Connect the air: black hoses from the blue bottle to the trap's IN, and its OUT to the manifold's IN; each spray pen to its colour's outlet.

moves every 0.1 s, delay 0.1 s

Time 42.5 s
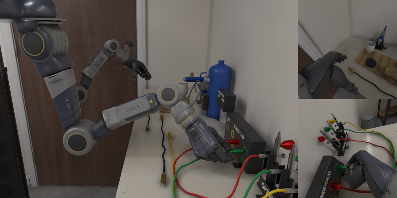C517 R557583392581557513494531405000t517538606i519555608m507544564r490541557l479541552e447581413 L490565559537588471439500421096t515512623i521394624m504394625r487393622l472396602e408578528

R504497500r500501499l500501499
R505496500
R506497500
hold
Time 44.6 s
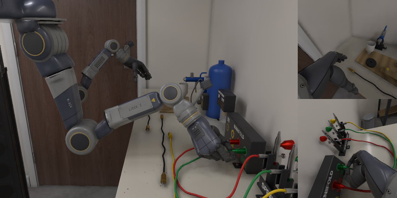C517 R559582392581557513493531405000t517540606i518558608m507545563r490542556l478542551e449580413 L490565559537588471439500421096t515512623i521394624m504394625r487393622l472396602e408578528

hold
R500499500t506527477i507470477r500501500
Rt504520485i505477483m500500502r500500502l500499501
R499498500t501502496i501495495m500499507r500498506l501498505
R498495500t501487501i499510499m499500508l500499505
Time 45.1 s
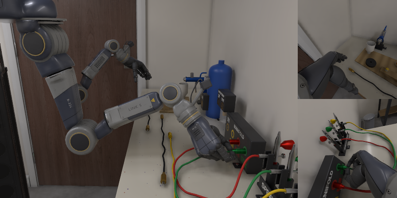C517 R559582392581557513494531405000t517540606i518558608m507545563r490543556l478542551e449580413 L490565559537588471439500421096t515512623i521394624m504394625r487393622l472396602e408578528

R494490501t500485502i498513500r500498508l500498507
R490486502500499500500t500484503i498513501m500501503r500499506l500499504
R487484503499497500500t499494500i499505501m500500502r500500503
R485484505498494500500t500499499m500499503r500500501l501500501
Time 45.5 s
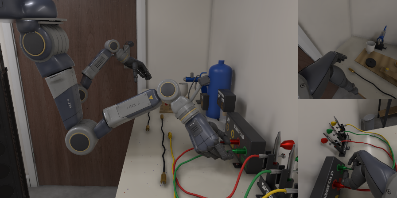C517 R557579393581557514494531405016t517526607i517569608m506545571r490540565l478539559e448580413 L490565559537588471439500421096t515512623i521394624m504394625r487393622l472396602e408578528

R484487508497490501500i500499500
R485489510496487501500
R485492512496485500500
R486495514495483500500
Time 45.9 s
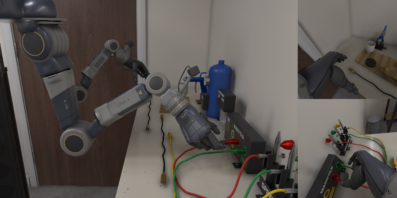C517 R550573396578559522507527404017t517525606i517570608m506544574r490540566l479539559e444582413 L490565559537588471439500421096t515512623i521394624m504394625r487393622l472396602e408578528

R486497515494482500500
R486497514494482500500
R486498514495482501500
R486498514495482501500
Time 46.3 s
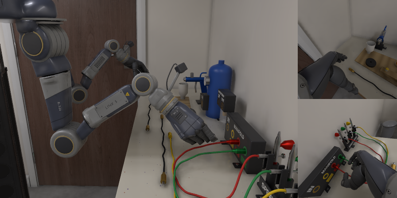C517 R544572403570561537532519407017t517525606i517569608m506544574r490540566l479539559e436583414 L490565559537588471439500421096t515512623i521394624m504394625r487393622l472396602e408578528

R486499515494482500500
R485499514494483500500
R485499514495483500500
R486499515495482501500
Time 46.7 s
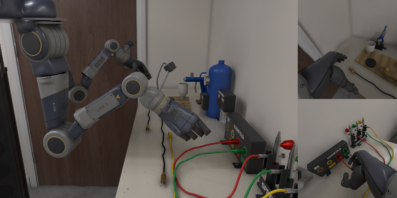C517 R538572410558566548556512418017t517525606i517569608m506544574r490540566l479539559e431584415 L490565559537588471439500421096t515512623i521394624m504394625r487393622l472396602e408578528

R486500515494482501500
R486500515494482500500
R487501514495482500500
R487503513495482501500
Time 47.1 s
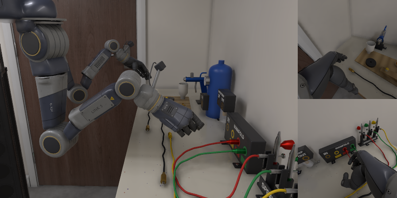C517 R531572417543571556576506435017t517525606i517569608m506544574r490540566l479539559e428584415 L490565559537588471439500421096t515512623i521394624m504394625r487393622l472396602e408578528

R488506512495482501500
R489509512494482500500
R490512511494482500500
R490513511495483501500
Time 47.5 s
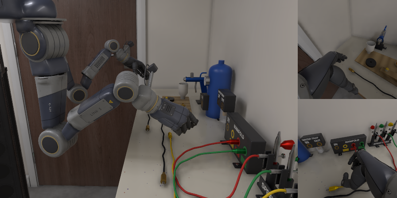C517 R526575423527576560590502457017t517525606i517569608m506544574r490540566l479539559e427584416 L490565559537588471439500421096t515512623i521394624m504394625r487393622l472396602e408578528

R490514510495483501500
R491514510495483500500
R492512509495484500500
R493510508496487500500
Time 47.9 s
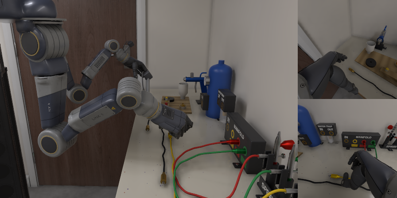C517 R521581427510581558598500482017t517525606i517569608m506544574r490540566l479539559e427584416 L490565559537588471439500421096t515512623i521394624m504394625r487393622l472396602e408578528

R495507505497491500500
R496504503498494500500
hold
R499500501
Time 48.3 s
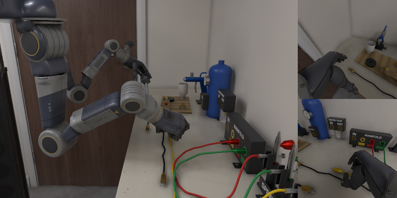C517 R519585430502584555600500497017t517525606i517569608m506544574r490540566l479539559e428584416 L490565559537588471439500421096t515512623i521394624m504394625r487393622l472396602e408578528

R499500500
hold
hold
hold
R499503505498500501500
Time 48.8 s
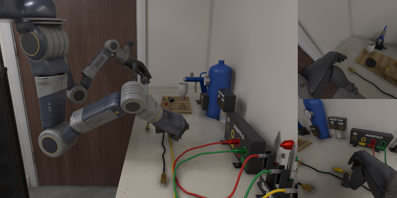C517 R518585430502584555600500498017t517525606i517569608m506544574r490540566l479539559e427584416 L490565559537588471439500421096t515512623i521394624m504394625r487393622l472396602e408578528

R500507511496500501500
R500512517493500500500
R500516520491500500500
R500516517493500500500
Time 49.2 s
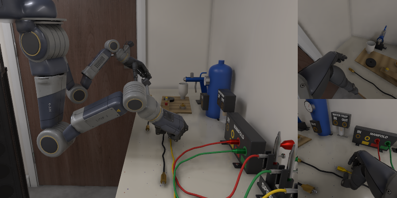C517 R519590435501588548600501498017t517525606i517569608m506544574r490540566l479539559e426584416 L490565559537588471439500421096t515512623i521394624m504394625r487393622l472396602e408578528

R499514510
R499510504499501500500
R499506500
hold
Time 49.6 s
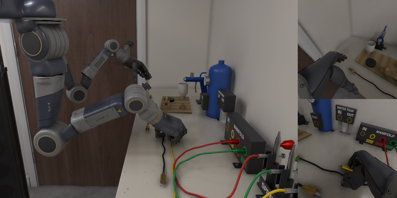C517 R519594439501590544600501497017t517525605i517569608m506544574r490540566l479539559e423584416 L490565559538588471439500421096t515512623i521394624m504394625r487393622l472396602e408578528

hold
Rt499500502
hold
hold
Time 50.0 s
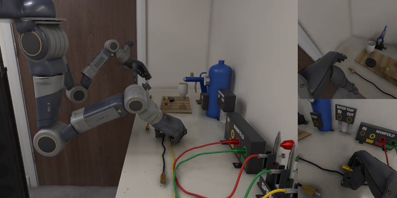C517 R519594438501590544600501497017t518525605i517569608m506544574r490540566l479539559e423584416 L490565559537588471439500421096t515512623i521394624m504394625r487393622l472396602e408578528

Rt499502502i500498500
Rt500504501i501495500
R500505501t500501501
Rt499499501i500495500
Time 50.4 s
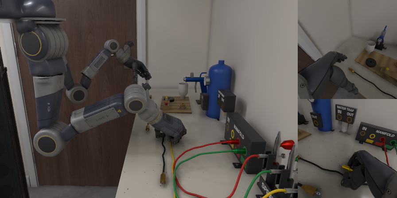C517 R519594438500590544600501497015t518525606i517567608m506544574r490540566l479539559e423584416 L490565559538588471439500421096t515512623i521394624m504394625r487393622l472396602e408578528

Ri500495500
Ri500495500
Ri501495500
Ri501495500
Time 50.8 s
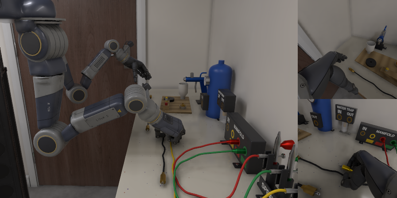C517 R519594438501590544600501497012t518525605i518561608m506543574r490540566l479539559e423584416 L490565559538588471439500421096t515512623i521394624m504394625r487393622l472396602e408578528

Ri501495500
Ri500495500
Ri500495500
Ri500495499
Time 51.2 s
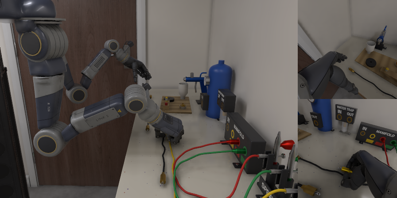C517 R519594439500590544600501497009t517525605i519555608m506543574r490540566l479539559e423584416 L490565559538588471439500421096t515512623i521394624m504394625r487393622l472396602e408578528

Ri501495499
Ri501495499
Rt500503500i501497498
Rt501516495i503486489m500500498r500501498l500500498
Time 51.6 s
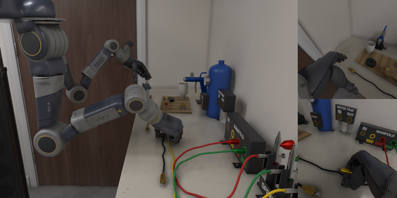C517 R519594439501590544600501497007t517525605i520550608m506543574r490540566l479539559e423584416 L490565559538588471439500421096t515512623i521394624m504394625r487393622l472396602e408578528

Rt503528488i506478479m500500497r500500497
Rt503532482i507473473m500500497r500500497l501500497
Rt503532480i508472471m500500497r500500497
Rt503531478i509470469m500500497r500500497l501501497
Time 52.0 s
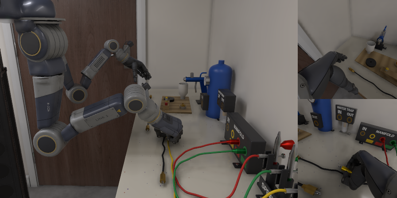C517 R518594438501590544600501497003t519530607i519553609m506544572r490540564l479539557e423584416 L490565559538588471439500421096t515512623i521394624m504394625r487393622l472396602e408578528

R501507500i509468468m500500497r500500497
R500507500500500500500
Rm500500497r500500497l500500498
R501506500
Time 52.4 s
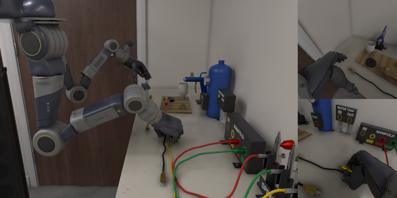C517 R518594439501590544600500497001t520534607i518556610m506544568r491540560l480540554e423584417 L490565559538588471439500421096t515512623i521394624m504394625r487393622l472396602e408578528

R501505500m500500497r500501497l500500498
R500504499
R500503499m500501498r499501499l500501499
hold
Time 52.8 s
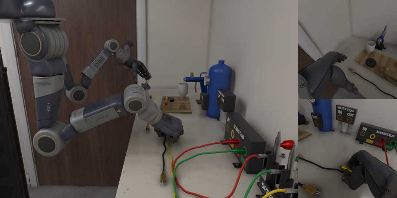C517 R518594439501590544600500497001t520534607i518557610m506544565r491541557l479540552e423584417 L490565559538588471439500421096t515512623i521394624m504394625r487393622l472396602e408578528

R499503499m500501498r499501499
hold
Rr500502499l500501499
hold
R500500499
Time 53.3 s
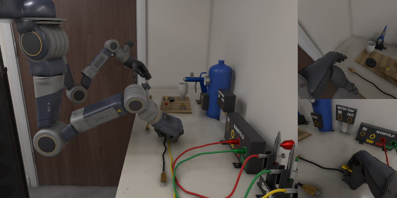C517 R519594439501590544600500497002t520534607i518557610m506545562r490542556l478541551e423584417 L490565559538588471439500421096t515512623i521394624m504394625r487393622l472396602e408578528

R500498500
R503496500
R506495500t502525480i509467470
R508498499t501521484i507469475m500501498r500501498l500501499
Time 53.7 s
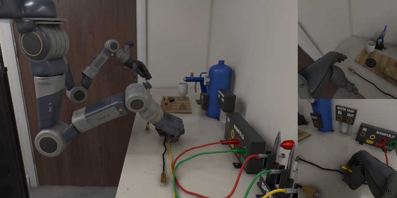C517 R520593439501590544600501497002t520534607i518557610m506545562r490543556l478542551e424584416 L490565559537588471439500421096t515512623i521394624m504394625r487393622l472396602e408578528

R508501499t501517487i507472479
R506502499t500513491i505475484
R503502500t500512491i505477485
R501501500m500499501r500500501
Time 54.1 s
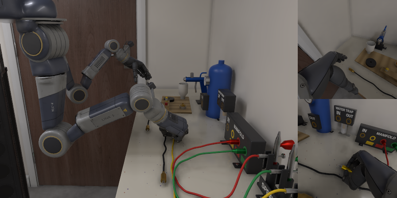C517 R523594439501590544600501497002t519534608i518556610m506546561r490544554l478543550e427584415 L490565559537588471439500421096t515512623i521394624m504394625r487393622l472396602e408578528

Rt500515489i505478483m500499502l500499501
Rt501517488i506476482
hold
Rt500514490i505479485
Rt500508495i503487492
R499501500t500501500i500498500
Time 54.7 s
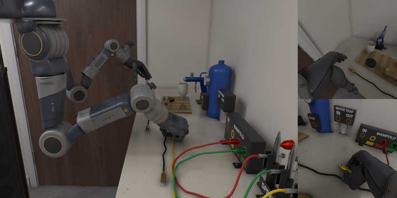C517 R523594439501590544600501497003t519532608i518555611m506545562r490544555l478542550e428584415 L490565559537588471439500421096t515512623i521394624m504394625r487393622l472396602e408578528

Rt500499500i500501500
Rt500497500i500503500
Rt500496500i500503499
Rt499493500i499509499m500499502r500499502l500500501
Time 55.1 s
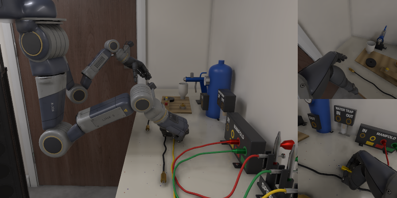C517 R523594439501590544600501497005t520531608i518557611m506545562r490544555l478542550e428584415 L490565559537588471439500421096t515512623i521394624m504394625r487393622l472396602e408578528

Rt498492500i499510498m500499506r500499504l500499503
Rt498498499i499507498r500498507l501498506
Rt499503498i500502498m500500506r500499504l501499503
Rm500500506l501498503
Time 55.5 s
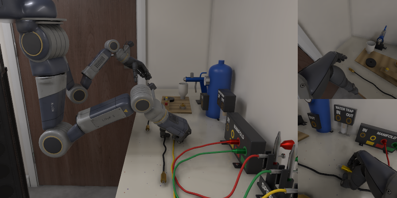C517 R523594439501590544600501497017t518523608i517567609m506544567r490542560l478540554e427584415 L490565559537588471439500421096t515512623i521394624m504394625r487393622l472396602e408578528

R499500499t500503499r500500502l501499503
Ri500499500m500500503l501499503
R499501500
R499502500r500500502l500500502
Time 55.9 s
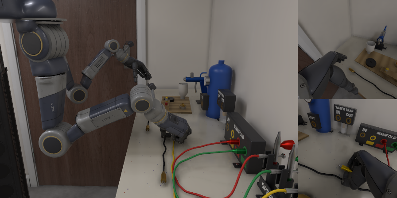C517 R523594439501590544600501497013t518527606i517567608m506544573r490541563l479539557e427584415 L490565559537588471439500421096t515512623i521394624m504394625r487393622l472396602e408578528

R499502500
R499502500r500499501
Rr500499501
Rt499500501
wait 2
R498501501t500505500i501495500
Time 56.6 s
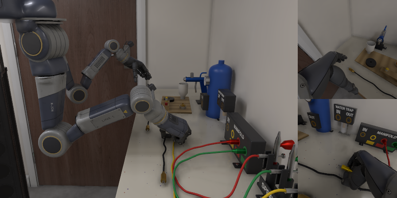C517 R523595439501590544600501497012t518528606i517566608m506544574r490540566l479539560e427584415 L490565559537588471439500421096t515512623i521394624m504394625r487393622l472396602e408578528

R497500502
Ri501495500
R499501501i500495500
Rt500502500i500495500
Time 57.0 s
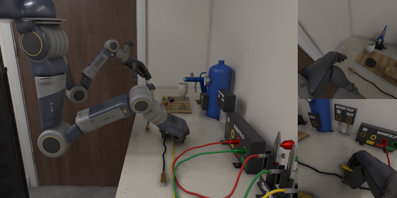C517 R522595439501590544600501497006t517531607i518561608m506544574r490540566l479539560e426584416 L490565559537588471439500421096t515512623i521394624m504394625r487393622l472396602e408578528

Rt500503500i499500500
Rt501511494i502489494m500500499r500500499l500500499
Rt503523486i505479485m500500497r500500497l501500497
Rt504530478i507472477
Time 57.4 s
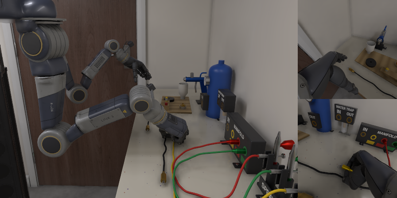C517 R522595439500590544600501497002t518533606i518558607m506544573r490540565l479539559e426584416 L490565559537588471439500421096t515512623i521394624m504394625r487393622l472396602e408578528

R499500500m500500497r500500497l501501497
Rm500500497r500500497l501500497
Rm500500497l500500498
Rt504526482i506474480m500500497r500500497l500500498
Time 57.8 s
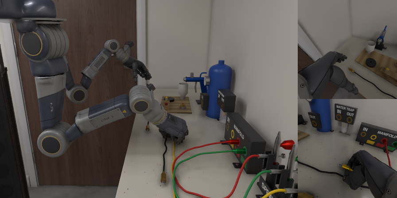C517 R522595439501590544600501497000t518536605i518558607m506544569r491540561l479539555e426584416 L490565559537588471439500421096t515512623i521394624m504394625r487393622l472396602e408578528

R500499500t505528479i507471477m500500497l500500498
R499497500m500500497r500501497l500501498
R499494500500501501500m500500497l500501498
R499491500500502501500t504527480i507471478r499501498
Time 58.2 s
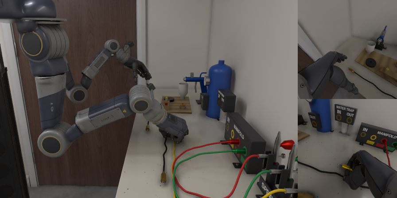C517 R522595439501590544600501497000t518536605i518559607m507544565r491541558l479540553e426584416 L490565559537588471439500421096t515512623i521394624m504394625r487393622l472396602e408578528

R499488500499505500500t504524484i506474482m500501498r499501498l500501498
R498485499499509499500t503520487i505477485m500501497r500501497l500501498
R499483499499512499500t502516490i504481488r500501498
R501483498498515500500t502513493i503483491m500501498r500501499l500501499
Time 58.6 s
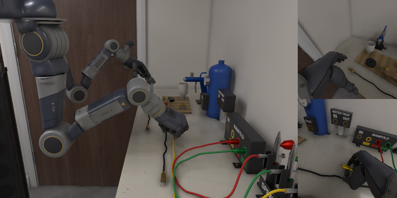C517 R522589439505590543599501486001t517536606i518558608m507545562r490542555l478541550e427584415 L490565559537588471439500421096t515512623i521394624m504394625r487393622l472396602e408578528

R503482496498517500500m500501500r499502500l500501500
R505482494498517500500t502516491i503482489m500500501
R507482492497517499500t503520488i503480486r500501501l500500501e518498494
R509483491497518499500
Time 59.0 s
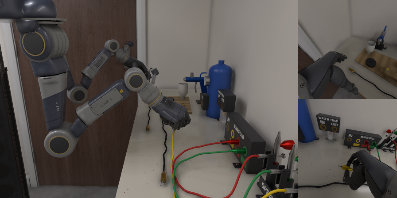C517 R525582437515592537593500462002t517535606i519558608m507545562r490544555l478542550e431584415 L490565559537588471439500421096t515512623i521394624m504394625r487393622l472396602e408578528

R511486489498518499500m500500501
R512490489498518500500
R513493487498518500500
R514497485498518499500
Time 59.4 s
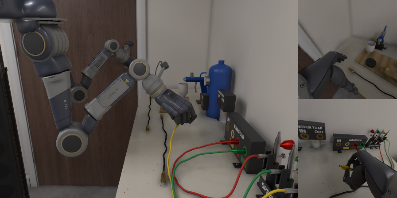C517 R530576432525593528579497438002t517535606i519558608m507545563r490544556l478542551e440582413 L490565559537588471439500421096t515512623i521394624m504394625r487393622l472396602e408578528

R514499485498518499500
R515500485498518499500
R515502486497518500500
R514505486497518500500
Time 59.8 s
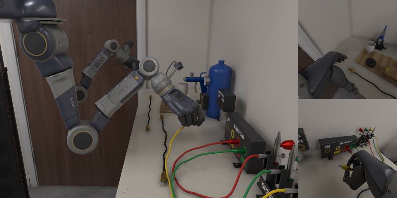C517 R537576425533593518559495419002t517535606i519558608m507545563r490544556l478542551e448581414 L490565559537588471439500421096t515512623i521394624m504394625r487393622l472396602e408578528

R513506487498517499500
R513507489498517499500
R512507492498518500500
R511507495498518500500
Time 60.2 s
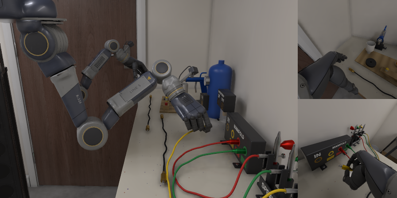C517 R544579419536593505536491407002t517535606i519558608m507545563r490544556l478542551e455578415 L490565559537588471439500421096t515512623i521394624m504394625r487393622l472396602e408578528

R510506498498518499500
R510505499497518499500
R509504500498516499500
R507503501498514500500
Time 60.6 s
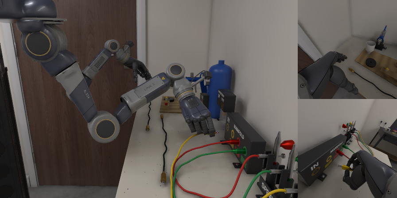C517 R549582418537593492509488401002t517535606i519558608m507545563r490544556l478542551e463574418 L490565559537588471439500421096t515512623i521394624m504394625r487393622l472396602e408578528

R505502500499511500500
R503501500499508500500
R501501500500505500500
hold
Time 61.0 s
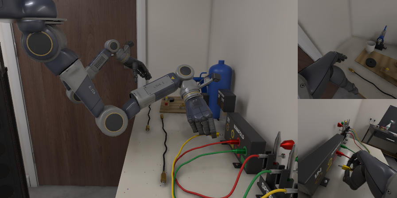C517 R551583418535593485494486401002t517535606i519558608m507545563r490544556l478542551e469570422 L490565559537588471439500421096t515512623i521394624m504394625r487393622l472396602e408578528

hold
hold
R502499500500500499500
R506499500499501498500
R509499500499502497500
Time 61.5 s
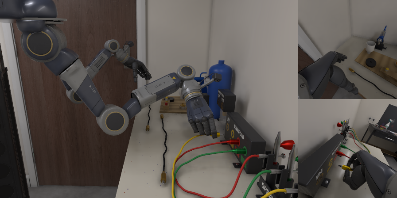C517 R552584418535592485493486401002t517535606i519558608m507545563r490544556l478542551e470569422 L490565559537588471439500421096t515512623i521394624m504394625r487393622l472396602e408578528

R511498500500502497500
R512498499500502497500e510492500
R511499500500502497500
R509499499
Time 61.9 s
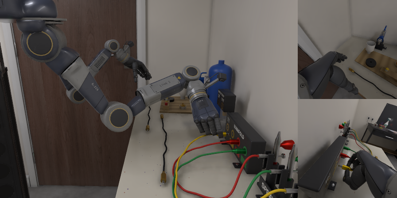C517 R557583418538591483489486402002t517535606i519558608m507545563r490544556l478542551e473567423 L490565559537588471439500421096t515512623i521394624m504394625r487393622l472396602e408578528

R507499500
R505498500
R503499500t505521487i504479486
Rt506524484i505477483
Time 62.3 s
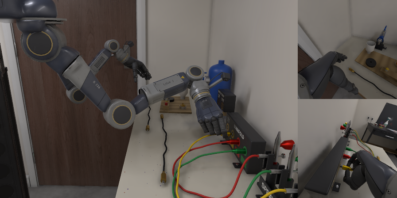C517 R560583418539590483488486402002t516535606i519558608m507545563r490544556l478542551e475565423 L490565559538588471439500421096t515512623i521394624m504394625r487393622l472396602e408578528

Rt507526481i506475480
Rt507529479i507473478
R501499499t507530477i507472476
hold
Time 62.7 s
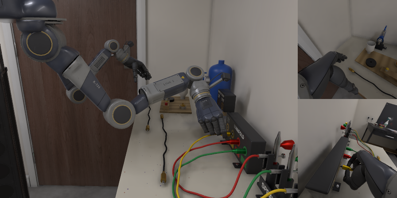C517 R560583418539590483488486402001t516535606i518558608m507545563r490544556l478542551e475565424 L490565559537588471439500421096t515512623i521394624m504394625r487393622l472396602e408578528

hold
R503499498
R506499497
R506498498
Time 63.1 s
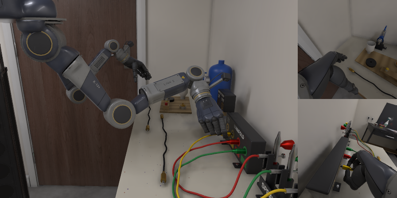C517 R561583418540590483488486402001t516536606i518558608m507545563r490544556l478542551e475565424 L490565559538588471439500421096t515512623i521394624m504394625r487393622l472396602e408578528

R504497499
R504498501
R504499501
R504500500
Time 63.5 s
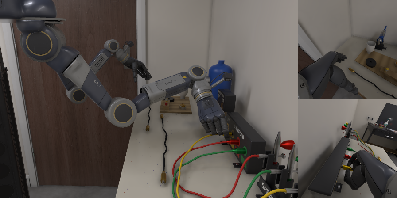C517 R562583418539590483488486402001t515536605i518558608m507545563r490544556l478542551e476564424 L490565559538588471439500421096t515512623i521394624m504394625r487393622l472396602e408578528

R505500499
R506499499
R506498499
R503498499
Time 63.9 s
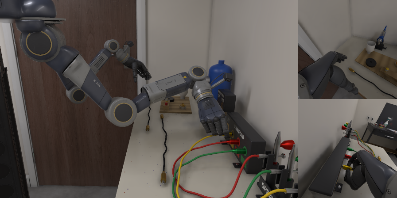C517 R562583418539590482488486402000t514537605i518559607m507545563r490544556l478542551e477563424 L490565559538588471439500421096t515512623i521394624m504394625r487393622l472396602e408578528

R500498499
hold
hold
R500498499
